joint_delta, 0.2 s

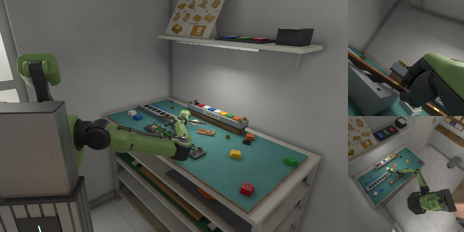R joints -3 74 91 -24 76, 579 -585 879, 64 -26 -72, 66 -27 70, 0, tips 15 41 123, 24 57 125, 7 56 125, -10 42 56. Torso joints 520. Base. Camera -734 -391 1483, 91 -9 -40, -9 -100 1

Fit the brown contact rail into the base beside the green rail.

R505484495503483499t503522490i498489496m499489494r500500500 T525 B500500500
